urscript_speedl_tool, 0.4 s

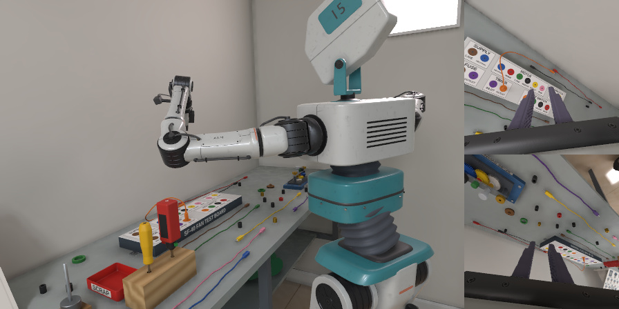R 307 250 1489, -71 71 2, -3 0 -100, 30. L -207 170 1202, -17 89 42, -10 -44 89, 33. Base. Camera 1324, -1 17 99, 100 6 0

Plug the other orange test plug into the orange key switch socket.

speedl(in_tool([0.000, 0.000, 0.000, 0.00, 0.00, 0.00]), a=5) # right
rq_move(195) # right
speedl(in_tool([0.042, 0.135, 0.153, -0.02, -0.35, -1.32]), a=5) # left
rq_move(189) # left
set_base([0.000, 0.000, 0.000])
